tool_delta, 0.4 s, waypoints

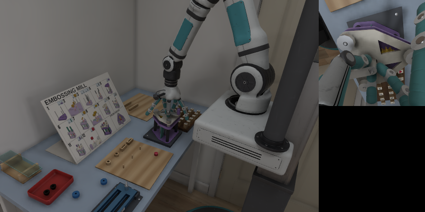R 73 543 964, 0 100 -1, 12 1 99, 12, tips 0 -14 146, 100 -33 140, 8 11 146, -9 11 146, -89 -29 145. Base. Camera 686, 2 46 89, 100 -5 0

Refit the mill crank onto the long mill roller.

R500500500500500500501t500499500i500500500m500501500r500501500l500500500 B500500500
